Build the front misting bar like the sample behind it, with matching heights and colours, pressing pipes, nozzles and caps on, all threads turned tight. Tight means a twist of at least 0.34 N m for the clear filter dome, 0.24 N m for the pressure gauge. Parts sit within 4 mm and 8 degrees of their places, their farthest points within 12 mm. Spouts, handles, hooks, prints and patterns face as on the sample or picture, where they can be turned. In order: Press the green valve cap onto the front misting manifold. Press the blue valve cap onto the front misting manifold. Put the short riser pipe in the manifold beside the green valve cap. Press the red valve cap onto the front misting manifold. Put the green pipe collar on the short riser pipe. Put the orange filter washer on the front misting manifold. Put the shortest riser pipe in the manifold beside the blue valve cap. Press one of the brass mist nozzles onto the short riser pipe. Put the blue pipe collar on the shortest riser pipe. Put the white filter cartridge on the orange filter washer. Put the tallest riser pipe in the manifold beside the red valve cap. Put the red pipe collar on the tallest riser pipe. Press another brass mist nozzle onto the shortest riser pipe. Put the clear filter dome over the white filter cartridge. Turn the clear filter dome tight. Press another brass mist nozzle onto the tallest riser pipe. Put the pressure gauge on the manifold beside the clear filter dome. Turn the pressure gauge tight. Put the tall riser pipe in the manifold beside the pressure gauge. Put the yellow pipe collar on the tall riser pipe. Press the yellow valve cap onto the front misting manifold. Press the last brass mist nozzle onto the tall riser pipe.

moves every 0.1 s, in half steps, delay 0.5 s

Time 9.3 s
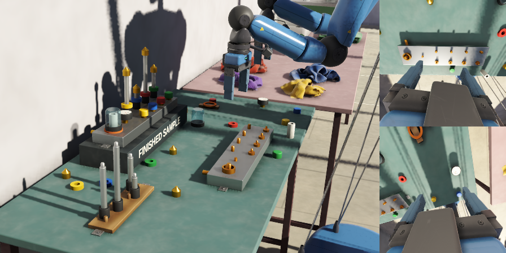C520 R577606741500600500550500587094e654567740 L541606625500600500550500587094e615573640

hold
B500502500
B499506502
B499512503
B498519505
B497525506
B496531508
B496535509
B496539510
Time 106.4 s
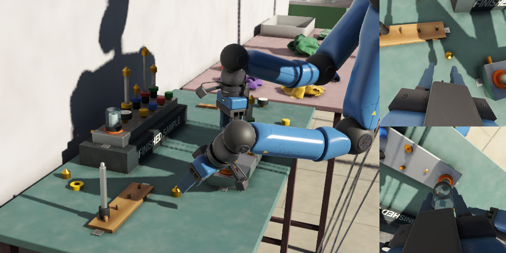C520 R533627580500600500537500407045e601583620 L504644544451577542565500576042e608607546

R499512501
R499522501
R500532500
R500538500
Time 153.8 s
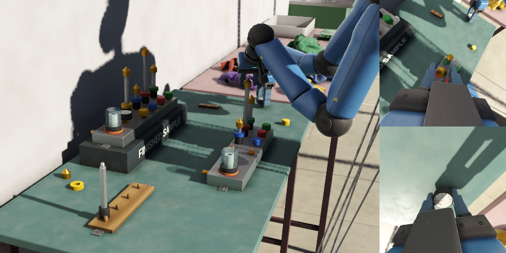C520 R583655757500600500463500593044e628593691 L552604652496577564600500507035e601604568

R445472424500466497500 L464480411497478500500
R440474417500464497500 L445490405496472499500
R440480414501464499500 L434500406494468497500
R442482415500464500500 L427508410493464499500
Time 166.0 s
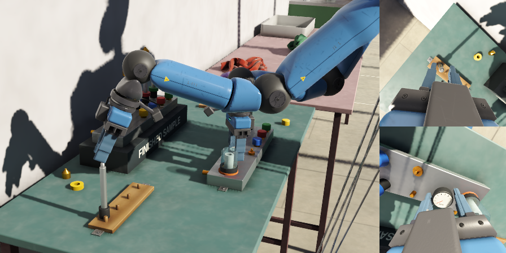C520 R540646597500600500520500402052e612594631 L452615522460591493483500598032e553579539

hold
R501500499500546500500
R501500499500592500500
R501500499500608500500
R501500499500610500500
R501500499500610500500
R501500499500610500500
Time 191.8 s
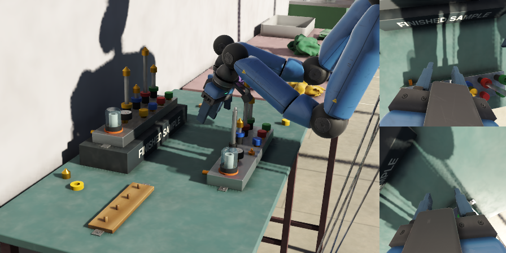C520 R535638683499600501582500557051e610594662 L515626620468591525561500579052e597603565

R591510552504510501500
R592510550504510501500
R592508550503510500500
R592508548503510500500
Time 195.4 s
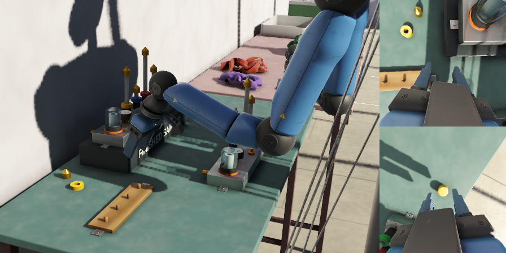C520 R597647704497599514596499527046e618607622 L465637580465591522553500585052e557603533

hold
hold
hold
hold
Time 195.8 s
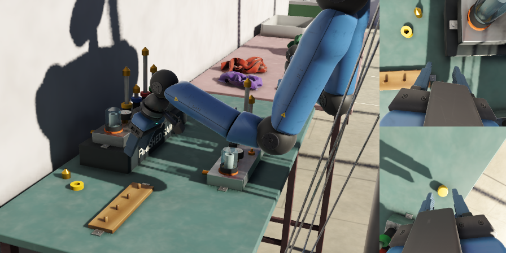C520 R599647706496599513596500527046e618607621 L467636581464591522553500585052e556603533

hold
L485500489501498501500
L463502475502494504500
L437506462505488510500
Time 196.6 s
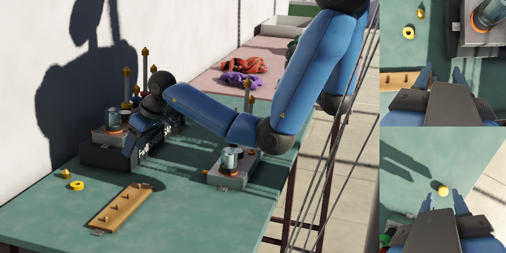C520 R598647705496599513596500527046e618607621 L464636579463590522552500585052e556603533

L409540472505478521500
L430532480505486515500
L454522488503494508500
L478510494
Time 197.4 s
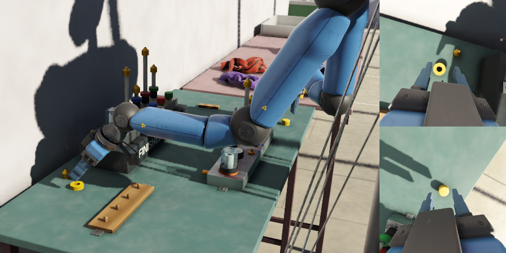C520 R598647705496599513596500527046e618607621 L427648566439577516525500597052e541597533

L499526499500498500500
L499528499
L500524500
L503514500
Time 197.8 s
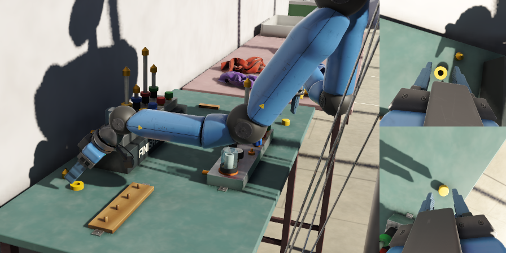C520 R598647705496599513596500527046e618607621 L426649565438577516525500597052e539596533

hold
hold
L500500500500500500469
hold
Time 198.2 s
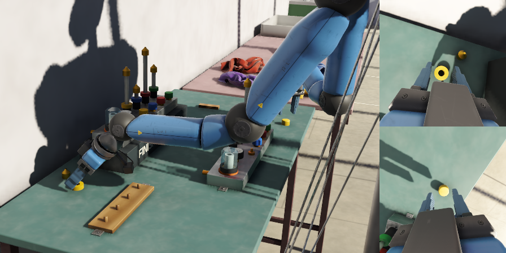C520 R598647705496599513596500527046e618607621 L426654565438577516524500597052e538596533

hold
hold
hold
hold
L501498499
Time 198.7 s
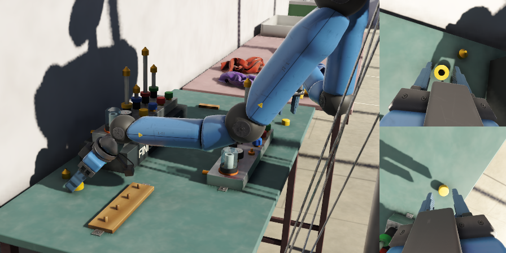C520 R598647705496599513596500527046e618607621 L426656565438577516524500597052e538595533

L508492500500502500500
L518482500
L546468506500506500500
L572458513500512500500
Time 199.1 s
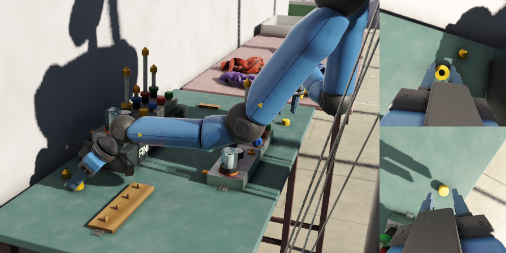C520 R598647705496599513596500527046e618607621 L426655565438577516524500597034e538595533

L583454524500516503500
L585452534500520503500
L586452542500522500500
L586454548500524500500
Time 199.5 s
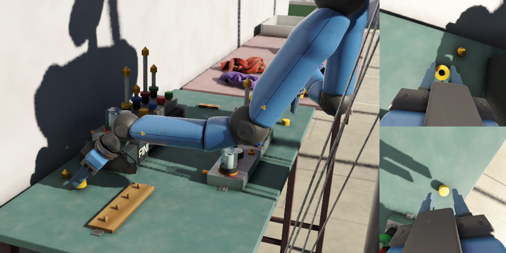C520 R598647705496599513596500527046e618607621 L429653565438577516525500597034e540597533

L585456549500526500500
L585456552501528501500
L588456552503530500500
L588458552501532499500
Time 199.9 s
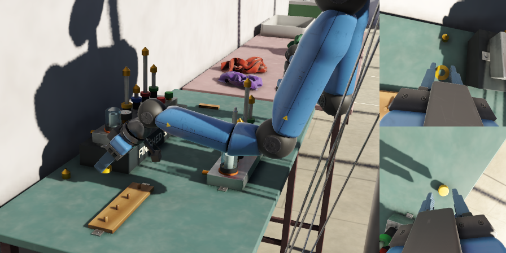C520 R598647705496599513596500527046e618607621 L447642571440576524538500593034e556603529

L588460552500532500500
L589460551500532500500
L590460549501534499500
L590460549501536499500
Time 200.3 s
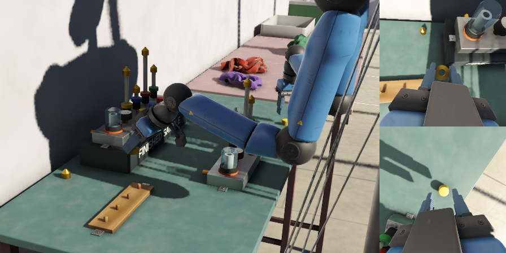C520 R598647705496599513596500527046e618607621 L466633581445576536555500584034e567606527

L593458549500536500500
L593458549499534499500
L592458548499534499500
L592458548501534499500
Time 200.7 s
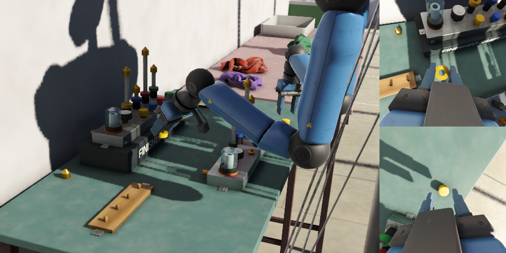C520 R598647705496599513596500527046e618607621 L486624592455576548573501568034e575607524

L592460548501532499500
L592466548499530499500
L593480549499526499500
L589496548499520499500
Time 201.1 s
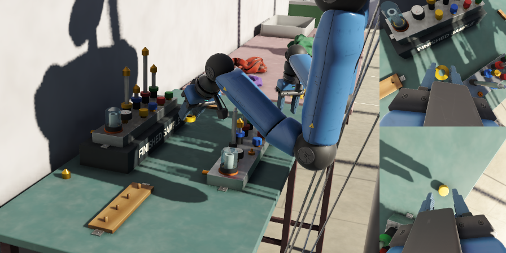C520 R598647705496599513596500527046e618607621 L506615602469576557588501547034e578607522

L567506536501514499500
L544512523501508499500
L522510512
hold
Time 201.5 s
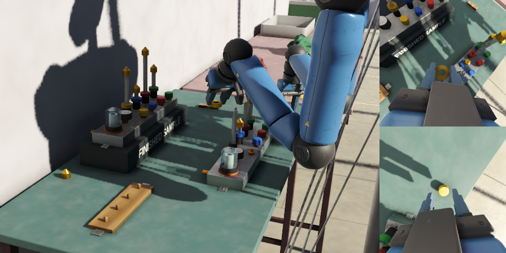C520 R598647705496599513596500527046e618607621 L526607612483577562596501526034e578607524

hold
hold
L500508497
L500518497
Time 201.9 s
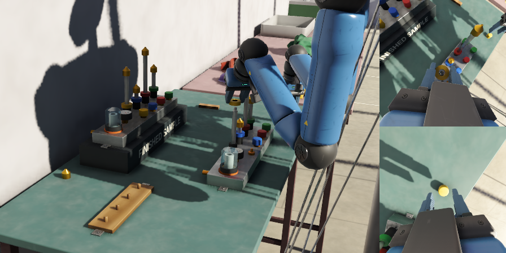C520 R598647705496599513596500527046e618607621 L539608619489577563598500518034e579607523

L500522497
L499520499
L500518500
L500514500
L500508500
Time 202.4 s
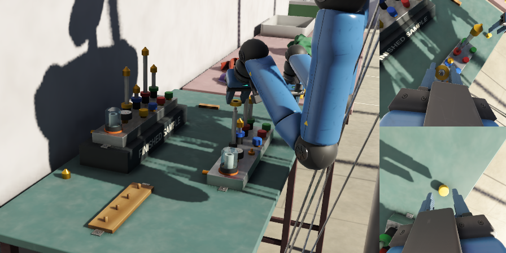C520 R598647705496599513596500527046e618607621 L539609619489577563598500518034e579607523

hold
hold
R501510501 L500516500
R503524503 L500538500
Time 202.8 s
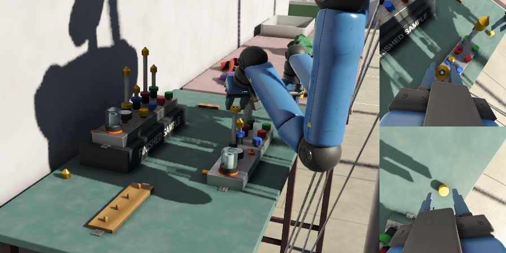C520 R598647705496599513596500527046e618607621 L539614618489577563598500518034e580607520

R503536503 L500560500
R501540501 L500576500
R500534500 L500578500
R500524500 L500570500
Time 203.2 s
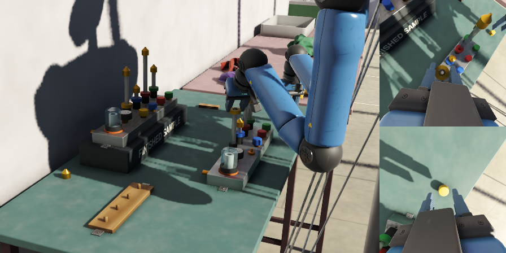C520 R598647705496599513596500527046e618607621 L539615618489577563598500518034e581607520

R500512500 L501552499
L501534499
L500516500
hold
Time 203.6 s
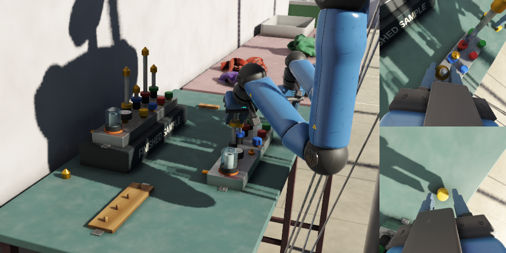C520 R598654705496599513596500527046e618607620 L539627618489577563598500518034e583607515

hold
R500500500500500500469 L500498500500500500512
hold
hold
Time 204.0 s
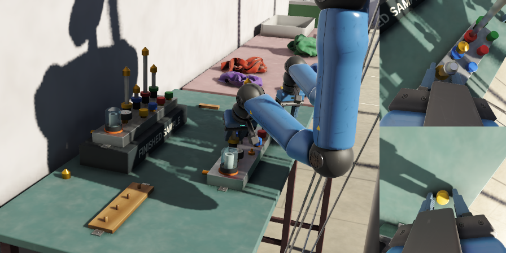C520 R598657705496599513596500527046e618607620 L539640618489577563598500518034e585607512

hold
hold
hold
R500498500 L500498497
R494486497500496500500 L501490496
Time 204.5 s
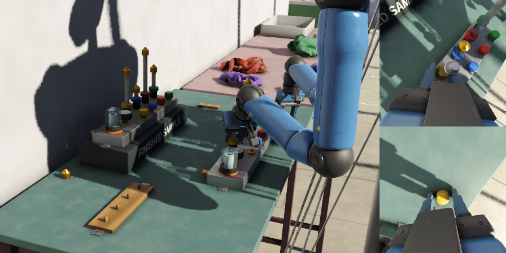C520 R598657705496599513596500527036e618607620 L539640619489577563598500518043e585607512

R485474489500490500500 L501482490
R466460472500482500500 L501476466
R445450453497472500500 L498476439501498501500
R436448440497466500500 L476474425503492500500
R435450431497464500500 L446472425503486500500
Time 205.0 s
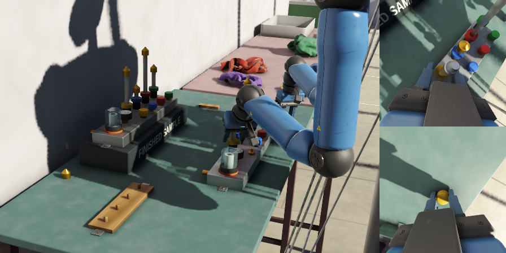C520 R598657705496599513596500528029e618607620 L539640618489577563598500518046e585607512

R442458427497464500500 L422478440501482501500
R449464425499462499500 L407484457501480501500
R458472422499462499500 L396490469501478501500
R467476417497464500500 L392494473501478501495
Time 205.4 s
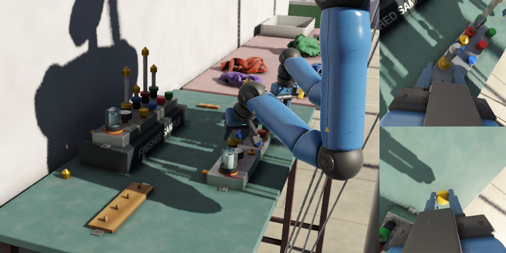C520 R589648698494599512590500543029e619607618 L539634609488576564598500519046e589606508

R476482413497464500500 L394496474501478501500
R481486410499462501500 L394496474500476500500
R485490409499462501500 L394498474500474500500
R487492407499462501500 L394500474499476501500
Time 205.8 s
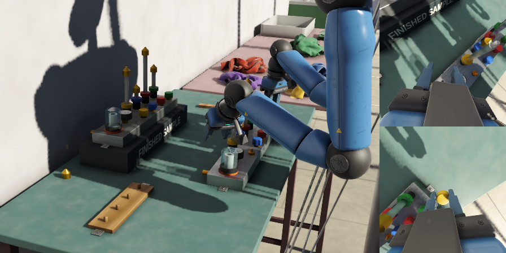C520 R577639682493599510574499567029e622607614 L521630597479575563595500532046e593606509

R487496407499462501500 L395504476497476500500
R485500406499464501500 L394504477499474499500
R481502408499464501500 L394506477500474500500
R477502406499462501500 L394508477497472500500
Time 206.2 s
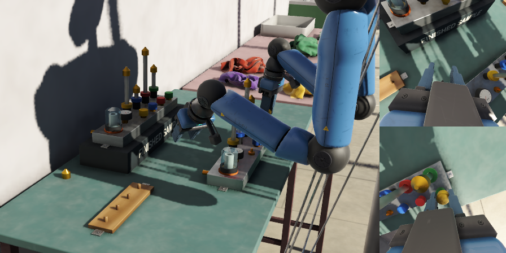C520 R572635663490599506553500585029e631605609 L497629591468574559588499548041e584607518

R471504407499462501500 L395512479497472500500
R467510408499464501500 L396516481499470499500
R459520412497464503500 L394520486499468499500
R453528417497466503500 L395522489499468499500
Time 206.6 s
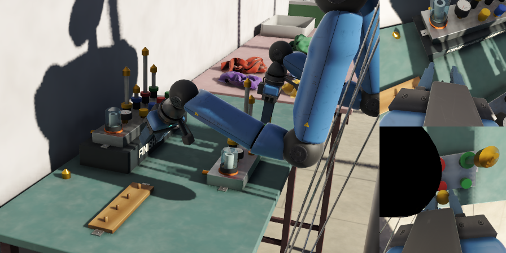C520 R568634642489599504527500596029e643603609 L474630586458575552577499564041e571607525

R460530440499476501500 L399530493499468499500
R473526465499484501500 L402534495499470501500
R486516485 L408538501499474501500
L415540502500480500500
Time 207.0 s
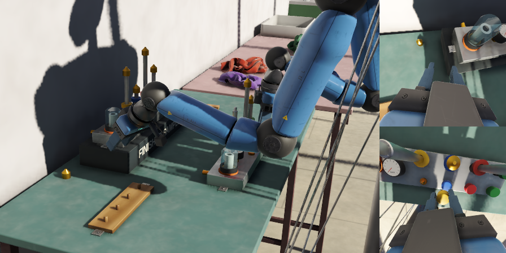C520 R562636622487599501499499600029e646603620 L450633582449576540562499579041e556603530

R500500500 L435532503500488500500
L458522502500494500500
L480512501
L496504502
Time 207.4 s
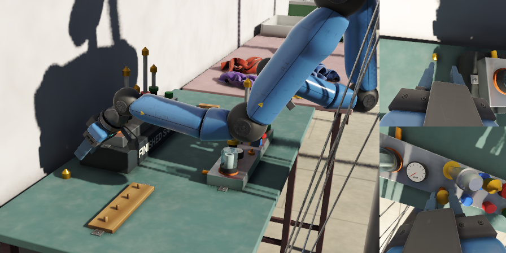C520 R554642611486599498483500598029e639605625 L428640580442576527542500591041e539596536

hold
hold
R499506499
R497514500
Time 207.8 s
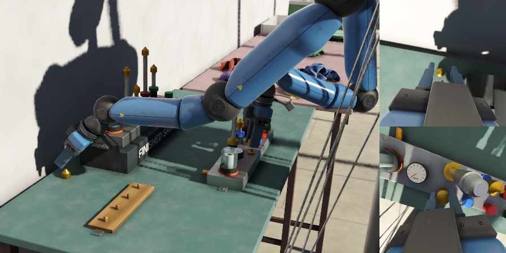C520 R554642611486599498483500599029e638605625 L415647581440577522534500594041e524585541

R497514500
R500514500
R501516499
R501520499
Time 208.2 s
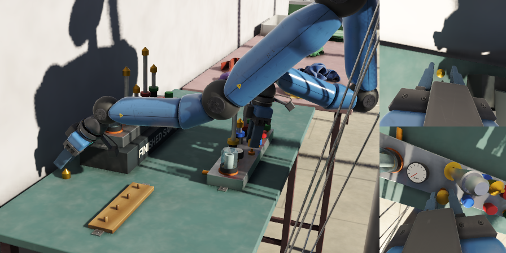C520 R554642611486599498483500599029e638605625 L415647581440577522535500594041e523584541

R500522500
R501528501
R501534501
R501540501
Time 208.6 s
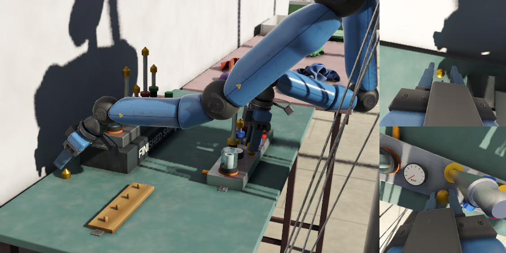C520 R554645611486599498483500599029e639605625 L415647581440577523535500594041e523584541

L496512502
R501538501 L494522503
R501526501 L494532503
R501514501 L496536502
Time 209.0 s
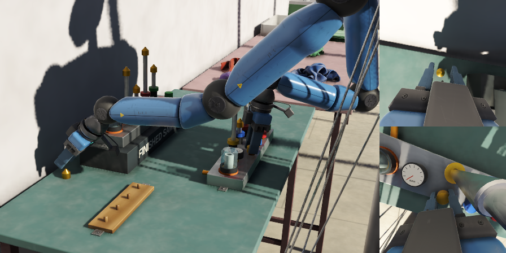C520 R553647611485599498483500599029e639604625 L415646581440576523535500594041e523584541

R501502501 L497530500
R501494501 L500518500
L500508500
hold
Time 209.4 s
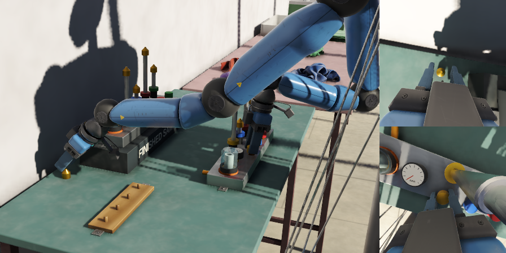C520 R553647611485599498483500599029e639604625 L415649581440576523535500594041e523583541

hold
hold
R500496500
R500498500500500497511 L501500501500500500460
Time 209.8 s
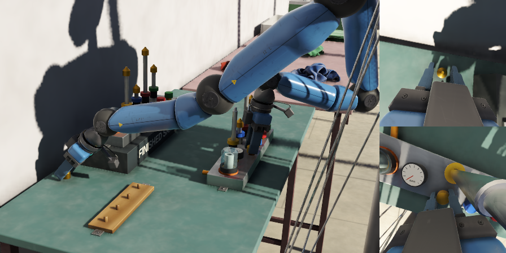C520 R553647611485599498483500598029e640605625 L415656581440577523535500594041e520581542

R501500501
L500500500
hold
hold
R501500499
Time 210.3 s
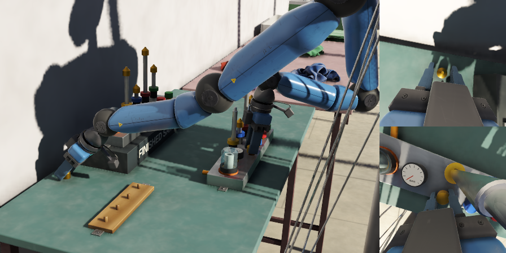C520 R553647611485599498483500599029e639604625 L415655581440577523535500594041e520580542

R501498499 L503498500
R503488500 L506492500500502500500
R509476502 L516482501500506500500
R526468510500504500500 L536470502499512499500
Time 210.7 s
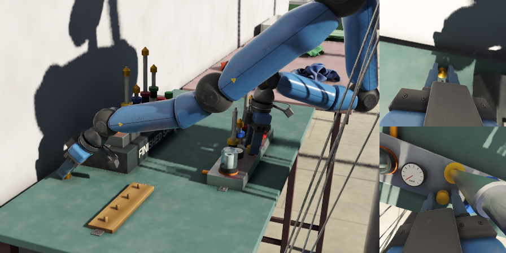C520 R554647611486599498483500599040e639604625 L415655581440577523535500594024e520580542

R541466518500506500500 L554460506500520500500
R547468537501510499500 L571450510500526500500
R553472567501518496500 L586444512500532500500
R546480590500526494500 L592442518500536500500
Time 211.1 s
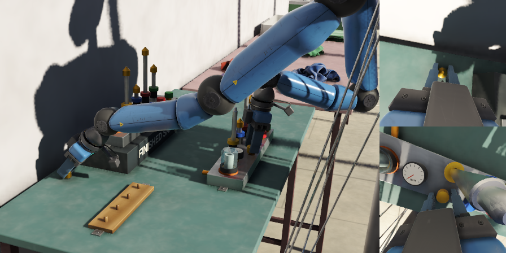C520 R554645611486599498483500599040e639605625 L415654581440577523536500593024e521582542

R531492603501528496500 L593444519500536500500
R517500610503526497540 L595448523500536500500
R507502611501524499540 L596452528500538500500
R502500615500520500540 L596454530501538499500
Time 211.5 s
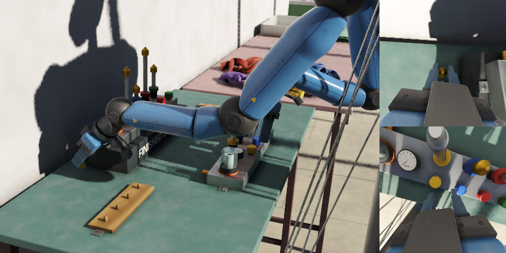C520 R563638618487599499489500599040e645603625 L429645582445577532550500586024e534593537

R502498615501518501540 L598458534501538499500
R506498613503516503537 L601460537500538500500
R513502611503514503500 L601464540500538500500
R521506611504512501500 L600466541501538499500
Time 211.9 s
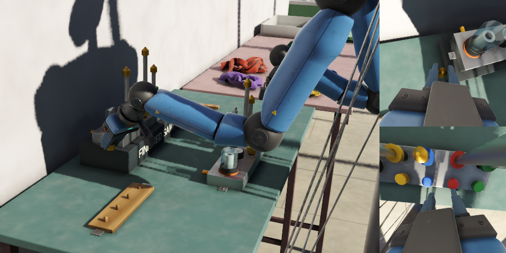C520 R569636640489599500509501600040e647602611 L450633586455577545572501570024e548600532

R528512609503510500500 L601466543501538499500
R530520605501508501500 L601468543501538499500
R527532602501506501500 L601468543501538499500
R516536587503506500500 L601468543501538499500
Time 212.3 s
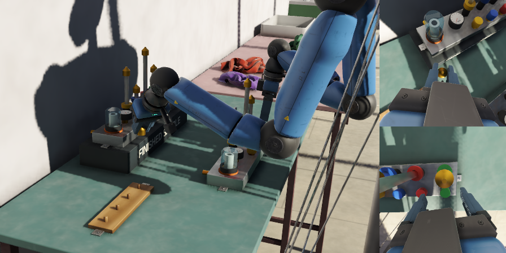C520 R571636664488599501522501597090e631605608 L472623593470577556588501547024e558604530

R502532561 L603468541500538500500
R496522534 L603468541500536500500
R496510513 L603470539501534499500
L602478536501532499500
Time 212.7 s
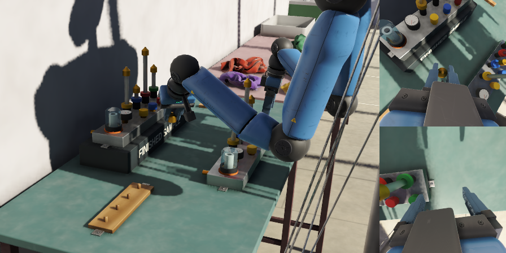C520 R577639687487599503529501596094e620607617 L494616602487577563598500520024e564605529

L604490537501526499500
L589500532499518499500
L563506522500510500500
L535508512
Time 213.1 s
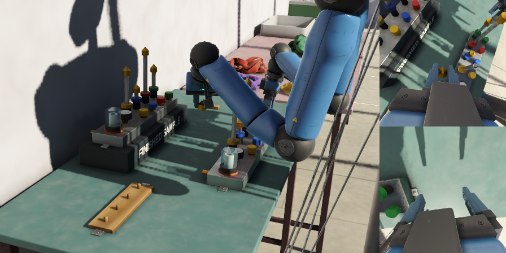C520 R578646699487599504531500595094e616607625 L517609611504577564600501493024e567606530

L512504505
L501500501
hold
hold
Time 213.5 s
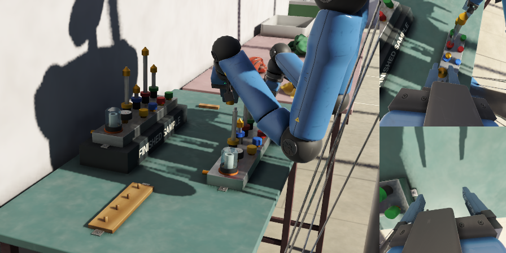C520 R578646699487599504531500595094e616607625 L538607617515577562597500476024e572606530

L500506500
L500514500
L500516500
L499514499
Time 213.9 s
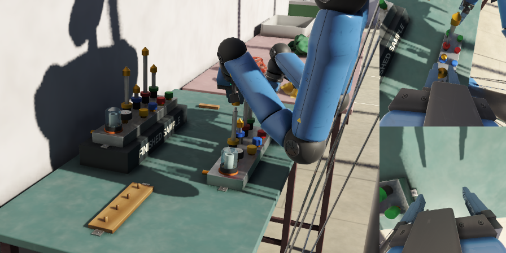C520 R578646699487599504531500595094e616607625 L540608618515577562597500476024e573606529

L500516500
L500522500
L500526500499500499500
L500532500
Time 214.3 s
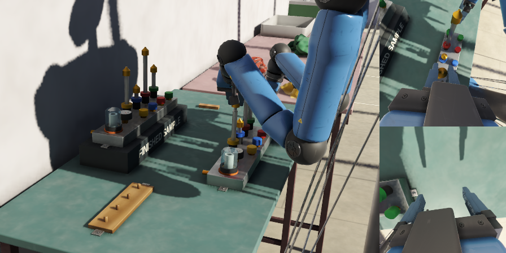C520 R578646699487599504531500595094e616607625 L540610619515577562597500476024e574607529

L500536500
L500532500
L500534500
L500532500
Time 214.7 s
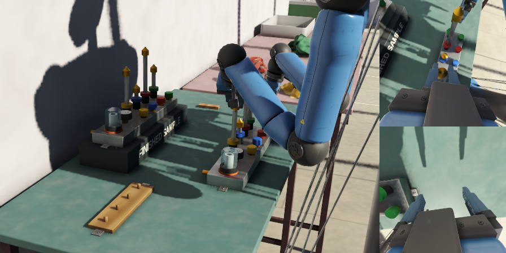C520 R578645698487599504531500595094e616607625 L540612618515576564597501476024e575607527

L500522500
L500512500
L500504500
L500496500
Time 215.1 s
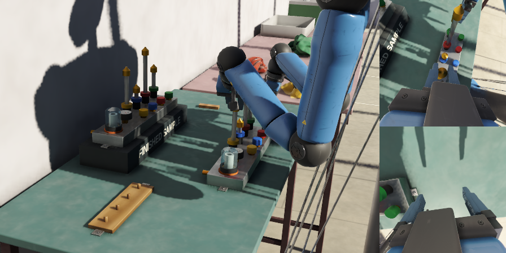C520 R578646698487599504531500595094e616607625 L540613618515575564597501476024e575607526

L500494500
hold
hold
hold
